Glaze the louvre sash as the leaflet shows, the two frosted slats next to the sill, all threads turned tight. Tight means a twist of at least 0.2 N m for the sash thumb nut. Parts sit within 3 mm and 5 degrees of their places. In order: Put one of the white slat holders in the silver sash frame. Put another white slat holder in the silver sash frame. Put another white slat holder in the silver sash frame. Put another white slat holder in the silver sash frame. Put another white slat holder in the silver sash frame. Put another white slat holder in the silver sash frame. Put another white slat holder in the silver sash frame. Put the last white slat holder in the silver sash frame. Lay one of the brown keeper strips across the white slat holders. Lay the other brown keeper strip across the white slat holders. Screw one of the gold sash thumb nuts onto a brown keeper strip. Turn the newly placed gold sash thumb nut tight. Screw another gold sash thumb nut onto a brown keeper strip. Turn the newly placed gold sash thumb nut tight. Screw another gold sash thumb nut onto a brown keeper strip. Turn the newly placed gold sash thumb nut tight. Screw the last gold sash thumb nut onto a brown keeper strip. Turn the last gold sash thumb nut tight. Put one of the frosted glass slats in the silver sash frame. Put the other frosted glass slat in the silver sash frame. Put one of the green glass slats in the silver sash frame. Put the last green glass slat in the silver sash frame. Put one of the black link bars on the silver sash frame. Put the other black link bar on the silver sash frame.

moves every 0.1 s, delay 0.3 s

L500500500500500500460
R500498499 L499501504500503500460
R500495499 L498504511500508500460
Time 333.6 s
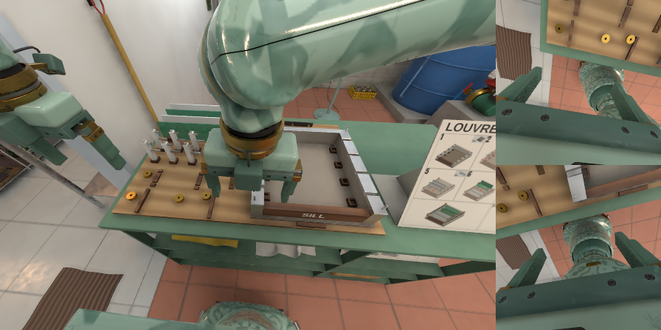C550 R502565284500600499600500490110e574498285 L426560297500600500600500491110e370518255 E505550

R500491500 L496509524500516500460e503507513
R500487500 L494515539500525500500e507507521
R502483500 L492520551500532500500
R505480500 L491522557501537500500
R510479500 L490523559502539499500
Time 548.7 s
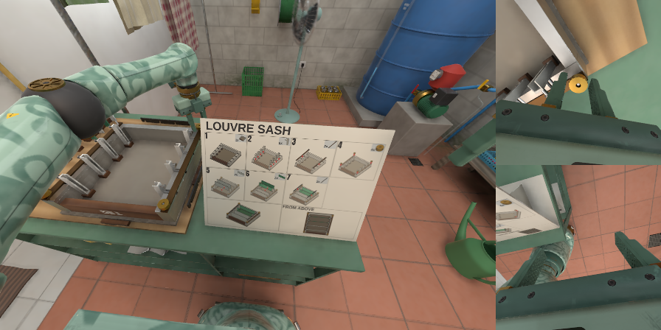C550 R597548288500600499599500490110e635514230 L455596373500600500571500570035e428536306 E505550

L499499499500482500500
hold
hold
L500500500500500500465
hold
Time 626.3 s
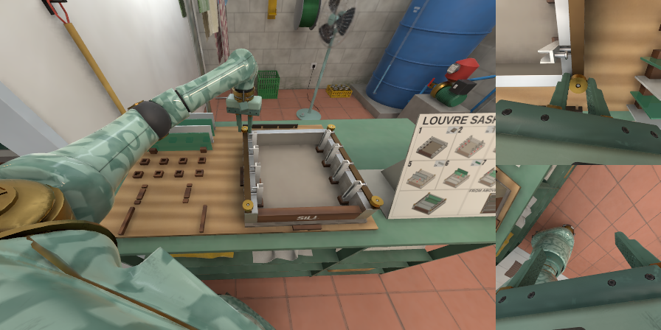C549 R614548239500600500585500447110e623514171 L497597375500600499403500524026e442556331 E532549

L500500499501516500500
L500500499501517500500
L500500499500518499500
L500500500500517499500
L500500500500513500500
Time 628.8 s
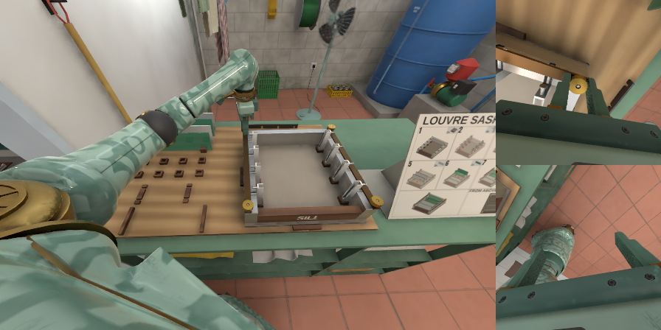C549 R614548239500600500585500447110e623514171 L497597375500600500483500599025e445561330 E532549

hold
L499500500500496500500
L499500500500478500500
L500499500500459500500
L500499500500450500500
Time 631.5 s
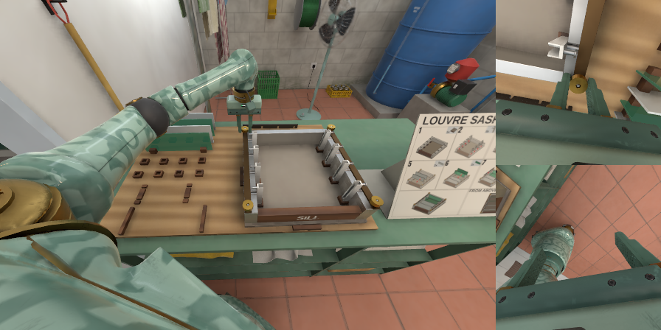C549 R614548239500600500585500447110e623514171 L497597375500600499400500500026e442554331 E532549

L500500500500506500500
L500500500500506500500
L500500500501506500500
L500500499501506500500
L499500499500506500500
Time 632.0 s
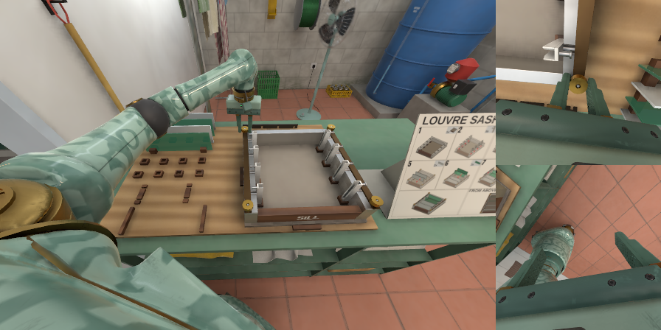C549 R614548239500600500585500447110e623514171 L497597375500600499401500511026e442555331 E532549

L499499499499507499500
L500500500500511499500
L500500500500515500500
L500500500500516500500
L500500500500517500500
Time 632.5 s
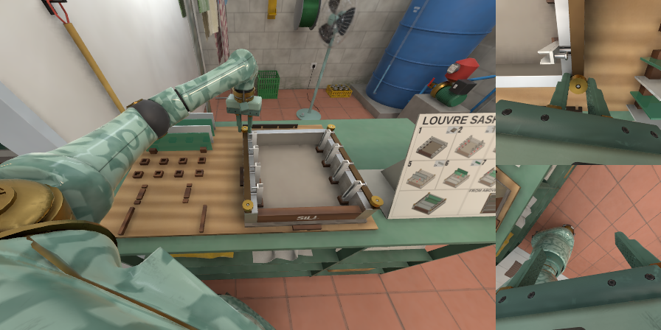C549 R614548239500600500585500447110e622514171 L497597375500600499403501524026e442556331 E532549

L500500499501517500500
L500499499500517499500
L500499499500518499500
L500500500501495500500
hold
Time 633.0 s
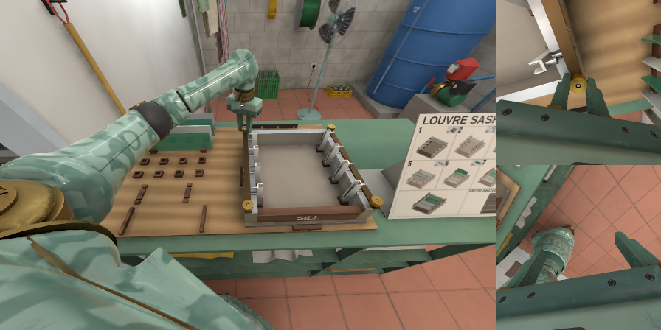C549 R614548239500600500585500447110e623514171 L497597375500600500415500553025e443557331 E532549

hold
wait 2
L500499499500502500500
L500499499500504500500
hold
hold
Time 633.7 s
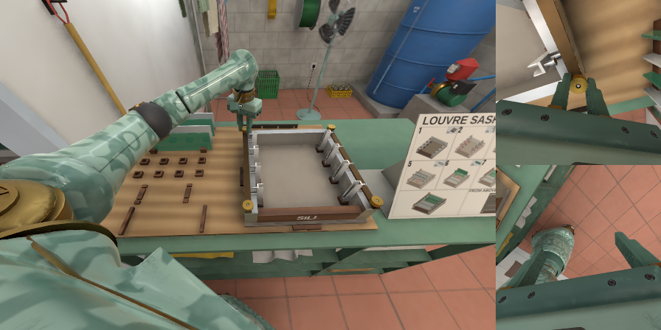C549 R614548239500600500585500447110e623514171 L497597375500600500414500552024e442557331 E532549

hold
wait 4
L501499499500503500500
L501499499500504500500
hold
hold
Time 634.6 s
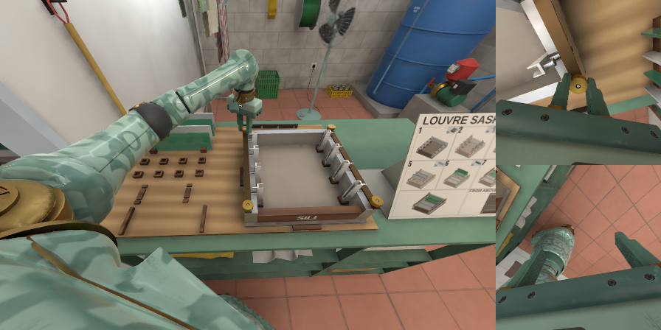C549 R614548239500600500585500447110e623514171 L497597375500600500416499554025e443557331 E532549

L500499499500501500510
L500499499500501500503
L500498500
L500494500
L500488499
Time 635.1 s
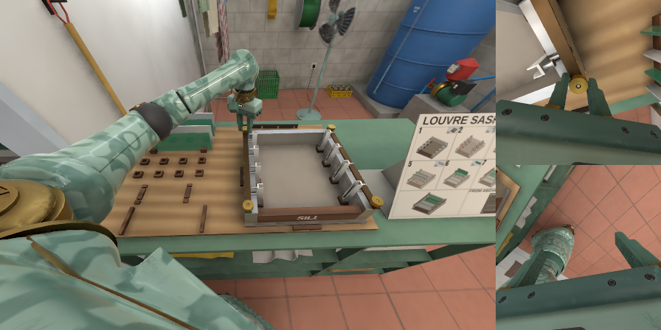C549 R614548239500600500585500447110e623514171 L497597375499600500417499556031e443557331 E532549

L500480499
L500474499
L499475500
L499482500
L500491500
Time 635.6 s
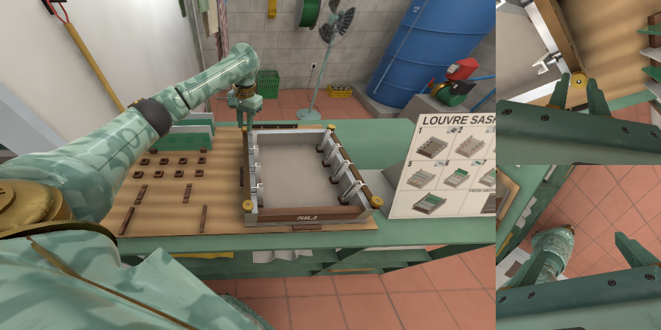C549 R614548239500600500585500447110e623514171 L498591375499600500418499557028e443552332 E532549

hold
hold
L499499499
hold
B502506495
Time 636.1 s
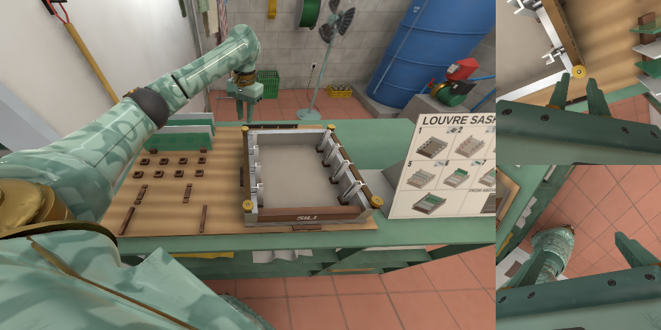C549 R614548239500600500585500447110e623514171 L498585375499600500418499557028e443549332 E532549

B504514490
B504516490
B502509495
hold
hold
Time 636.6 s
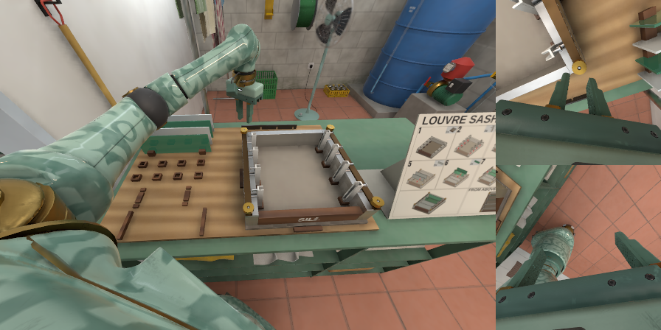C549 R614548239500600500585500447110e623514171 L497585375499600500418499557028e443549332 E531549

hold
hold
hold
hold
hold
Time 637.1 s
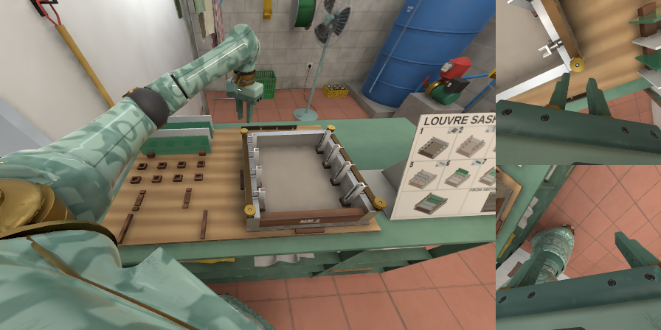C549 R614548239500600500585500447110e623514171 L497585375499600500418499557028e443549332 E532549

hold
L493500502500494500500
L486501504500487500500
L474502508500476500500
L462503512500466500500
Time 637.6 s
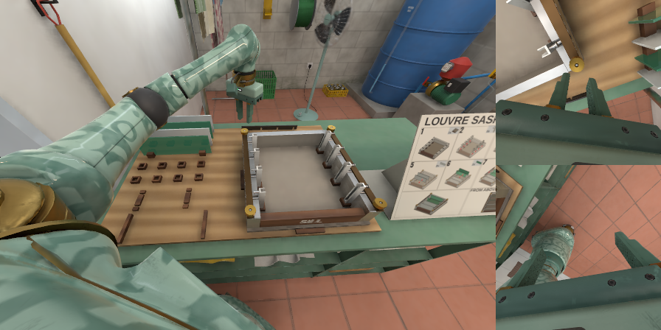C549 R614548239500600500585500447110e623514171 L497585375499600500417499556028e443549332 E532549

L455504515500459500500
L451505516499455500500
L450504516499453500500
L449504517500453500500
L449505517500453500500
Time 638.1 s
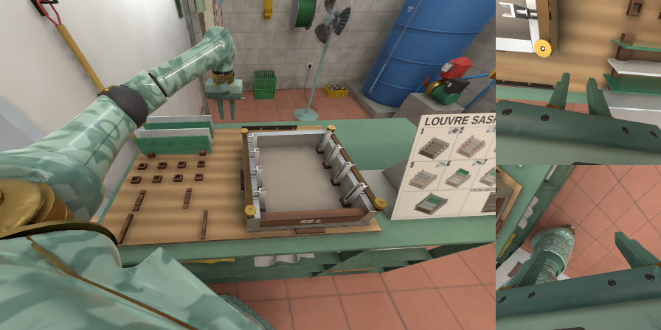C549 R614548239500600500585500447110e623514171 L479587381499600500400499500028e432548331 E532549

L450505516500453500500
L450504516500454501500
L450504516499455501500
L453504515499457500500
L459504514500462500500
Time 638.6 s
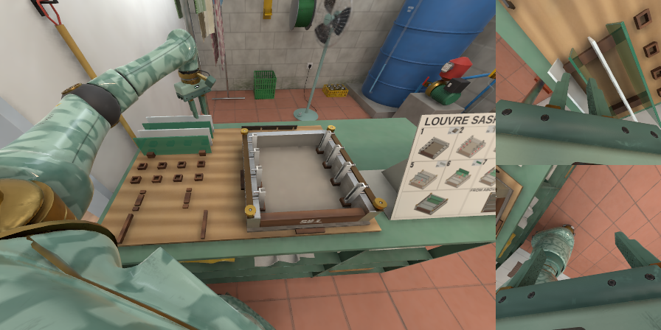C549 R614548239500600500585500447110e623514171 L448590391500600499445499416028e417545327 E532549

L470503510501472501500
L482501506501483501500
L492500503500492500500
hold
hold
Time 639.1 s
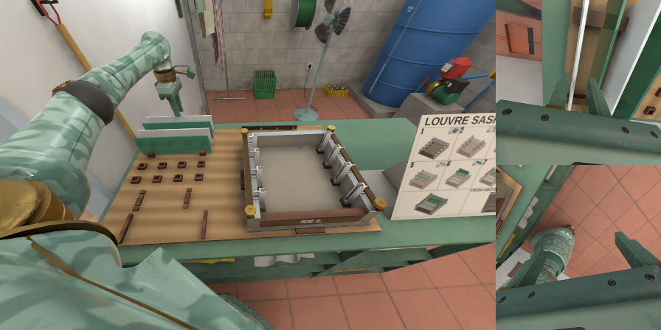C549 R614548239500600500585500447110e623514171 L429592397500600499502499400028e416543327 E532549

hold
L500506500501501502500
L500514501501501503500
L500520501
L500523500
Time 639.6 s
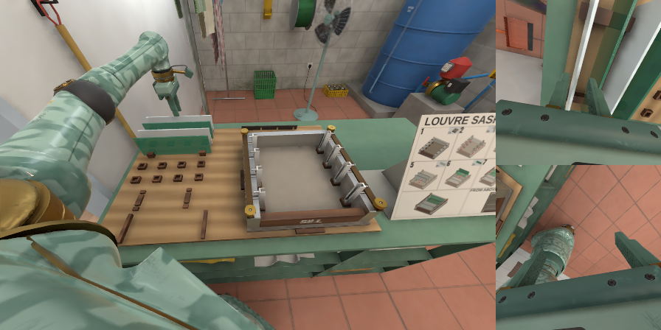C549 R614548239500600500585500447110e623514171 L428592398500600499506499400028e417543327 E532549

L499520499
L499515499
L500508500
hold
hold
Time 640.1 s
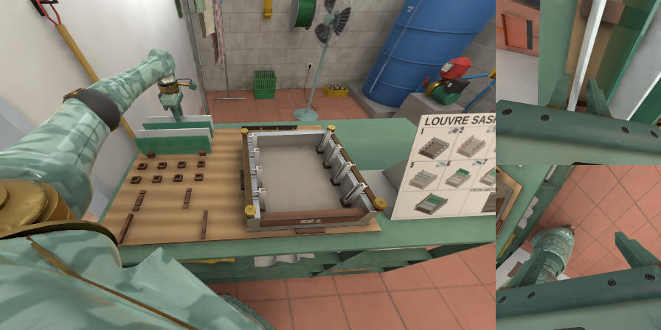C549 R614548239500600500585500447110e623514171 L428604398498600500505500400028e418548327 E532549

hold
L500499499500500500472
hold
hold
hold
L500494500
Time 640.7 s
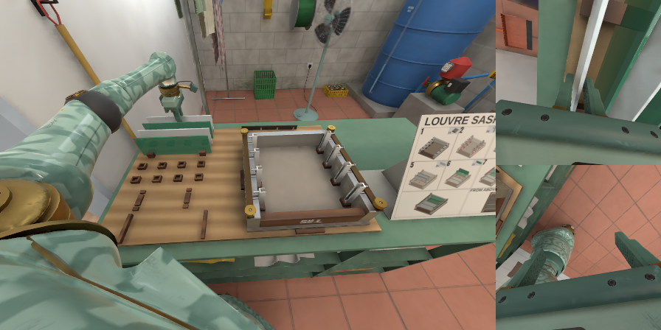C549 R614548239500600500585500447110e623514171 L428604398498600500505500400005e418548327 E532549

L500485499
L504469496
L509452491
L518447483
L528453476
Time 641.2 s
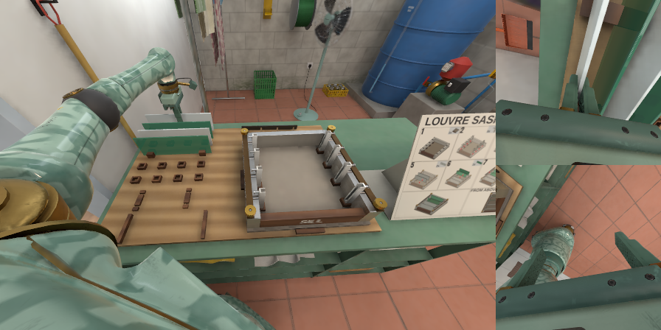C549 R614548239500600499585500447110e623514170 L429600397498600500505500400005e418547326 E532549

L537467470e488486494
L544480464
L549488459
L551490458
L551491459
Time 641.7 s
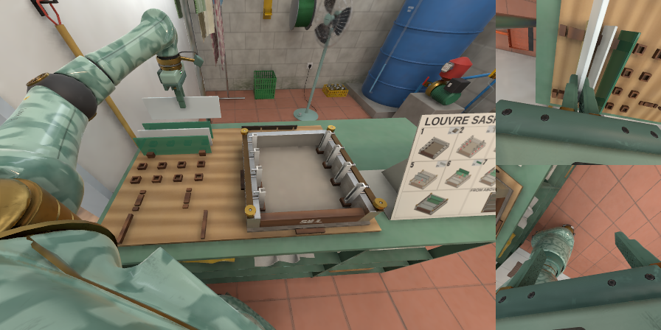C549 R614548239500600499585500447110e623514171 L446577384498600501506501400005e410538324 E532549

L551492459
L550493458
L551496458
L551498458
L551499458
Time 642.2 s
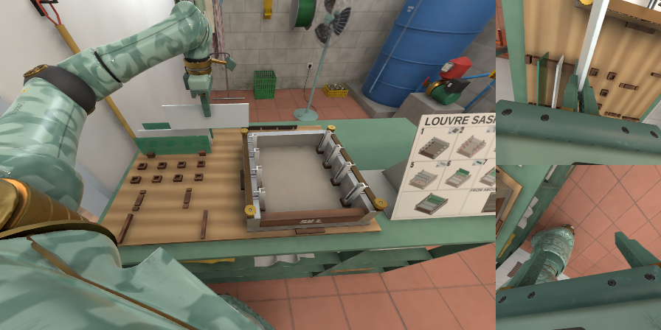C549 R614548239500600499585500447110e623514171 L470574364498600501506501400005e412536325 E532549

L551498458
L551498457
L551498458
L551499458
L551499458e550496503
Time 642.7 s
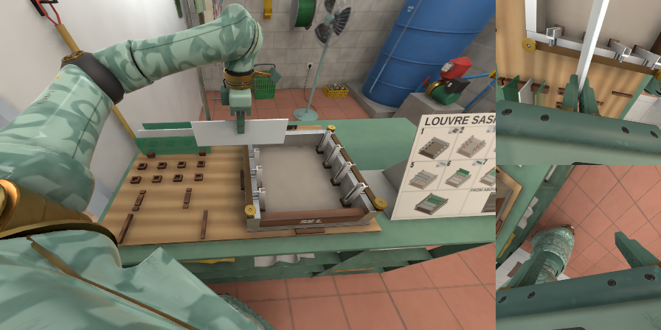C549 R614548239500600499585500447110e623514171 L498574342498600500506500400005e427532330 E532549

L551498457
L551498458
L549498459
L541500465
L529502476
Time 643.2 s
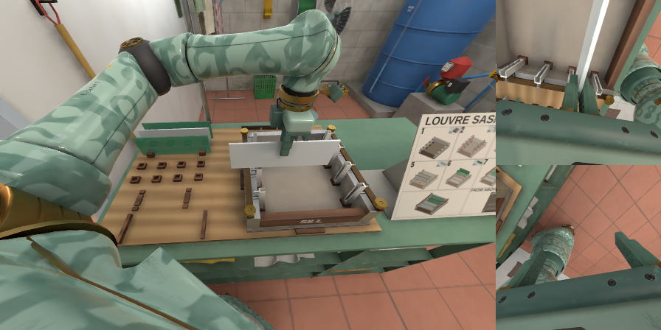C549 R614547239500600499585500447110e622514171 L526573320498600500505500400005e453528333 E532549

L517502486500499499500e519505494
Le507505498
L501499498
L500499499
hold
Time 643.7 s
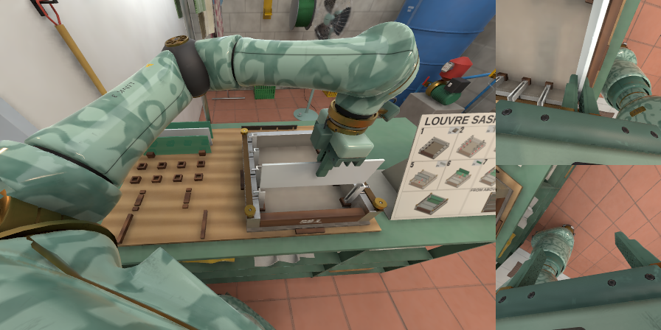C549 R614548239500600500585500447110e622514171 L542575307499600500506500400005e474527328 E532549

L500500500
L501501500
L501503500
L501504500
L500504500
L500504500
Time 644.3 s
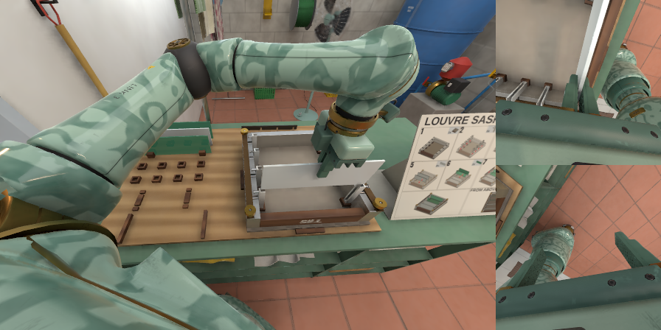C549 R614548239500600500585500447110e622514171 L543575307499600500506500400005e475527328 E532549

L499505499
L499504499
L500502500
L500500500
hold
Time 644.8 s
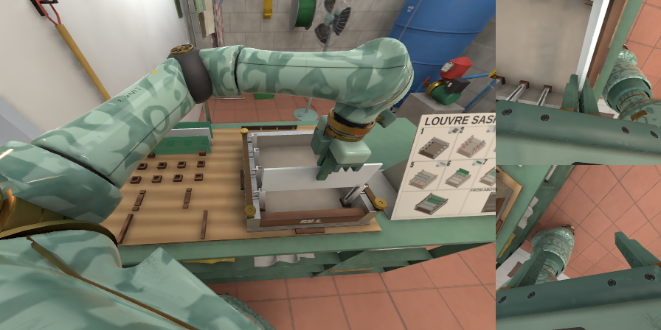C549 R614548239500600500585500447110e622514171 L543579307499600500506500400005e475530328 E532549

L499499499
hold
L499501499
L499506499501500500500
L499512500
L499517500
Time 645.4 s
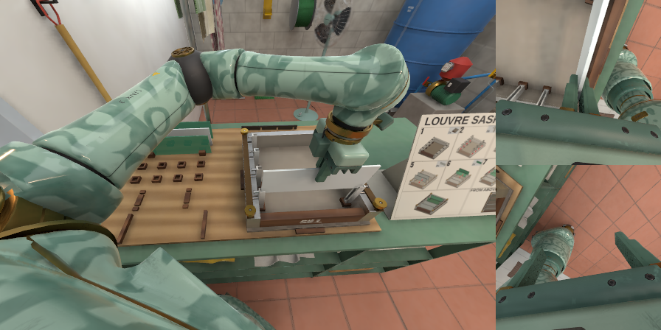C549 R614548239500600500585500447110e622514171 L543580307499600500506500400005e475530328 E532549

L499521500
L500522499
L500520499
L500518500
L499514500
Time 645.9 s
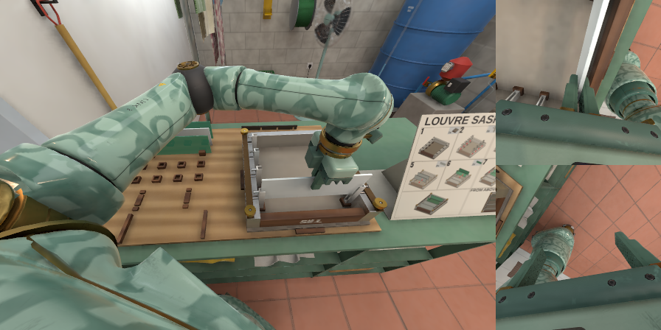C549 R614548239500600500585500447110e622514171 L543590307499600501506501400005e475538328 E532549

L499508499
L499503499
hold
L500499500
L500499500
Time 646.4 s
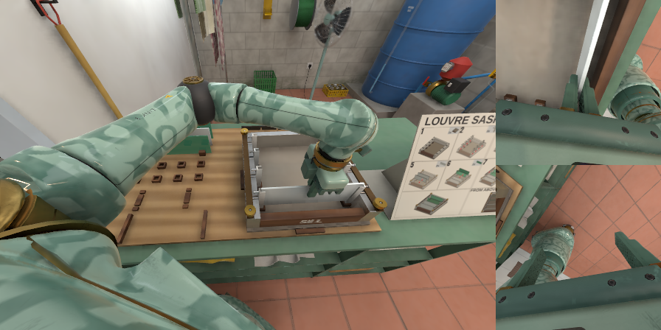C549 R614548239500600500585500447110e622514171 L543597307499600501506501400005e475542328 E532549

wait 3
L499499499500500500523
hold
hold
L500500500
L500498500
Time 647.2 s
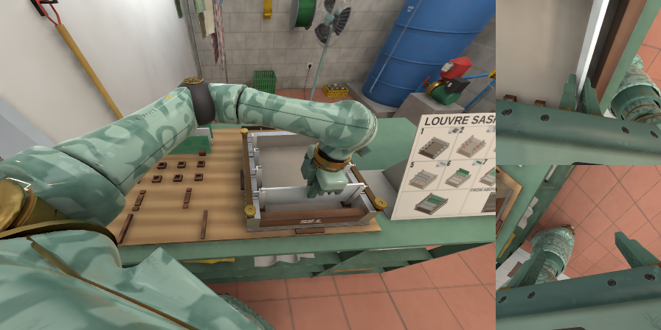C549 R614548239500600500585500447110e622514171 L543597307499600501506501400028e475542328 E532549

L500490499
L499480500
L494472503
L486470508e486483505
L471480517
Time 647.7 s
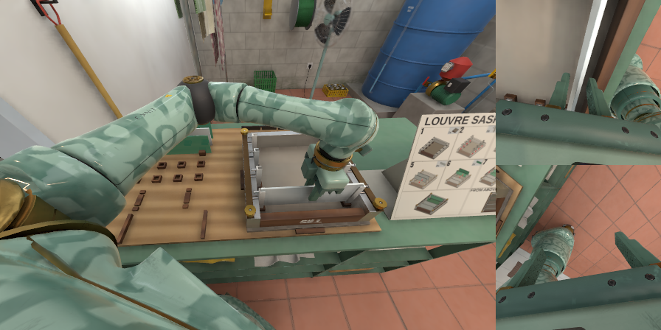C549 R614548239500600500585500447110e622514171 L543594307499600501506501400028e475539328 E532549

L457493526
L449499531
L446501533
L445502534
L445503534e443510496
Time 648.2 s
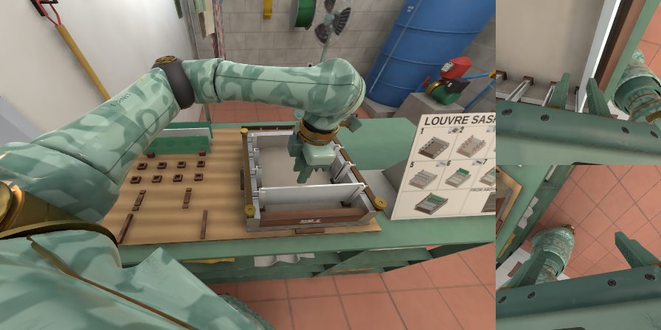C549 R614548239499600500585500447110e622514171 L531585314499600501506501400028e462534332 E532549

L444504534
L444504534
L445504533
L444504533
L445504534500501501500
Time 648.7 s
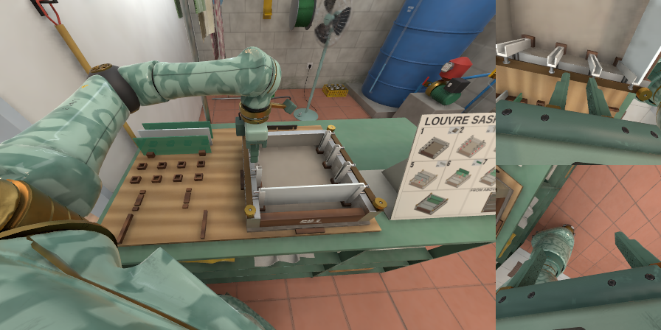C549 R614548239500600500585500447110e623514171 L498586334500600501506501400028e424539330 E532549

L444505534
L445504534500500500500
L445504533
L445504533
L445504533
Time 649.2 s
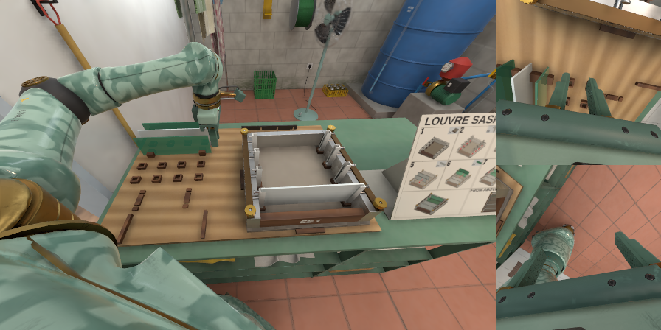C549 R614548239500600500585500447110e623514171 L471588350499600500505500400028e406540322 E532549

L446504533
L449503531
L461503523
L476502515
L489500507
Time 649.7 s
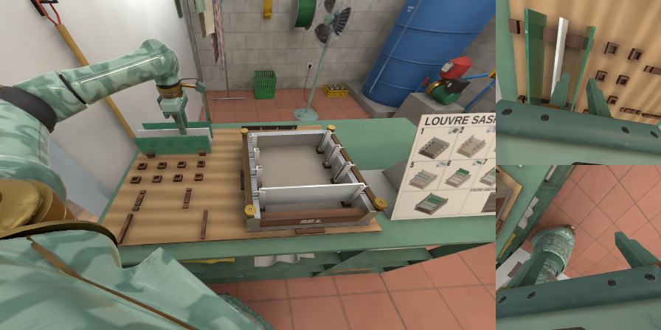C549 R614548239500600500585500447110e623514171 L439590370499600499505499400028e395540313 E532549

L497500502
L499500500
hold
hold
hold
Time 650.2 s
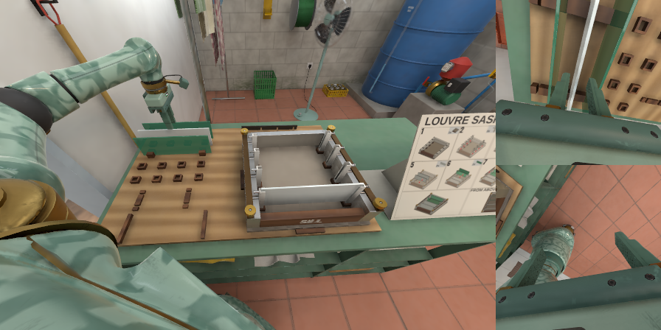C549 R614548239500600500585500447110e623514171 L429591375499600500505500400028e395540313 E532549

hold
L500500500
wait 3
L501507500499500500500
L501515500
L500521500
L500523499
L500521499
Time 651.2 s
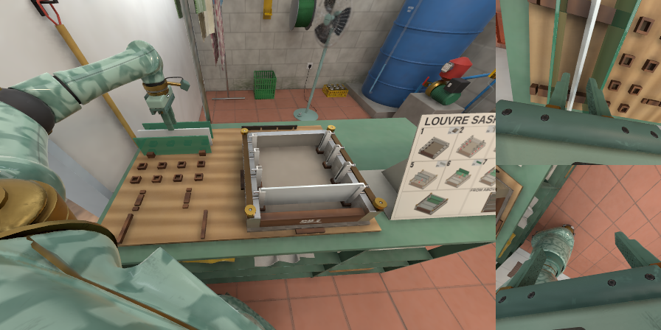C549 R614548239500600500585500447110e623514171 L430594376499600499505499400028e395541313 E532549

L500516500
L500508500
L500502500
hold
hold
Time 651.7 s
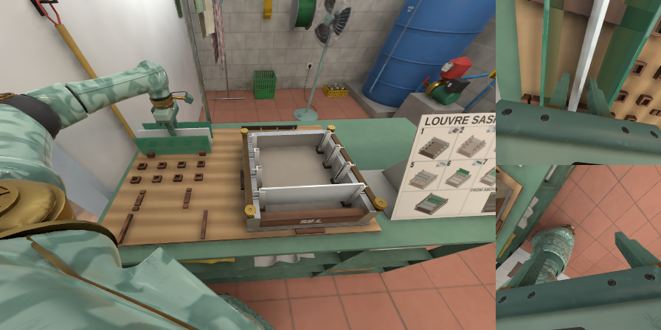C549 R614548239500600500585500447110e623514171 L430604375499600499505499400028e395543313 E532549

L500499499500499500472
hold
hold
hold
L499495500
L499487500
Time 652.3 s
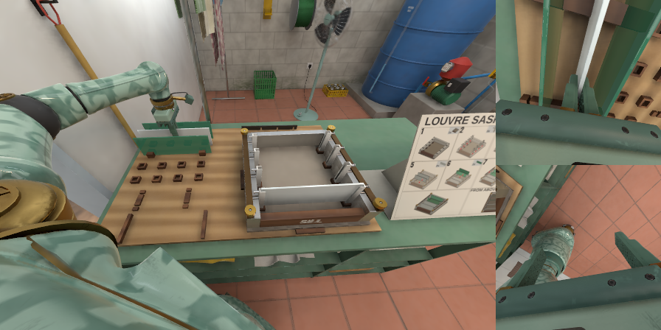C549 R614548239500600500585500447110e623514171 L430604375499600499506499400005e395544313 E532549

L504473498
L511459495
L521453489
L532454484
L542462481
L549473478e516492513
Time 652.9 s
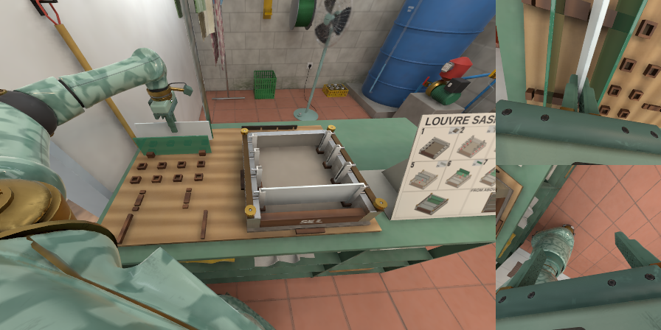C549 R614547239500600499585500447110e623514171 L432594374499600499506499400005e395541313 E532549

L553481476e520491515
L555485475500501499500
L555489474
L555493474
L556496474
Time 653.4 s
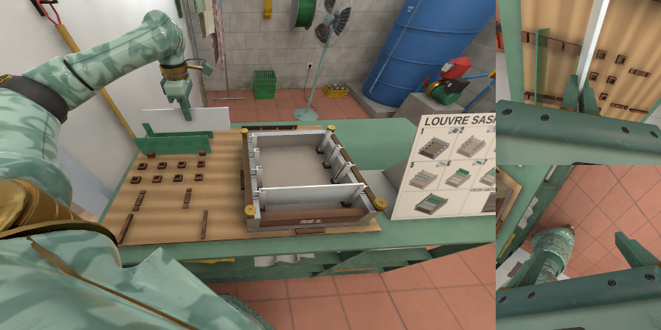C549 R614548239500600499585500447110e623514171 L455577364498600500507500400005e402537319 E532549

L556498474
L555498474
L555499474
L555499474
L555499474
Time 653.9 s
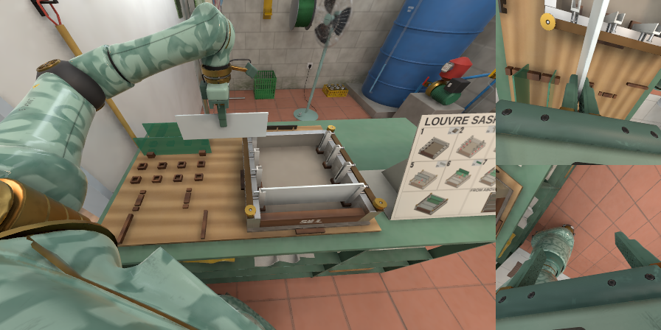C549 R614548239500600499585500447110e623514171 L488574350499600500506500400005e424534330 E532549

L555498474
L555498474
L554499474500499499500e553498497
L553499475e552501494
L544500479e544500492
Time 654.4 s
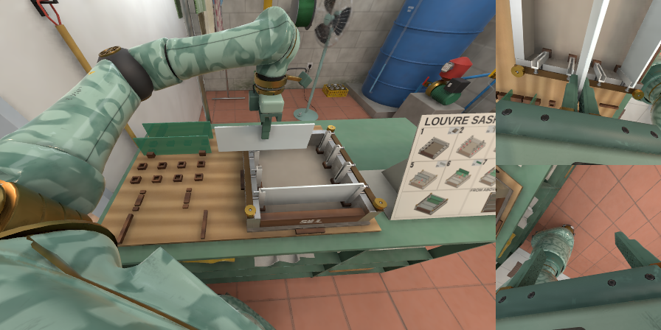C549 R614548239500600499585500447110e623514171 L515574337499600500506500400005e445531333 E532549

L530502486
L516501492
L506501497
hold
hold
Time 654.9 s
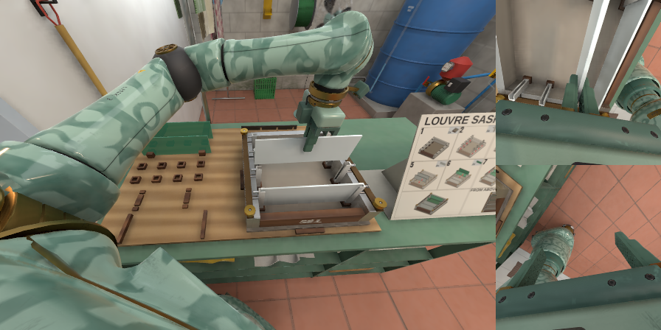C549 R614548239500600499585500447110e622514171 L540575326499600500507500400005e469530330 E532549

hold
hold
hold
L499498499
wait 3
L499500500501500501500
L499502499501501501500
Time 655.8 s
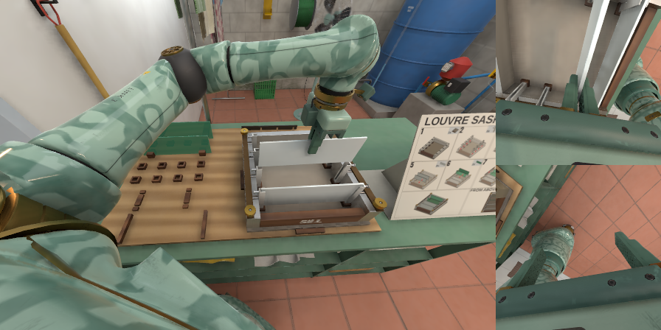C549 R614548239500600500585500447110e622514171 L542575325500600500507500400005e471530330 E532549

L500503499
L500504499
L499504499
L499504500
L500503500
L500503499
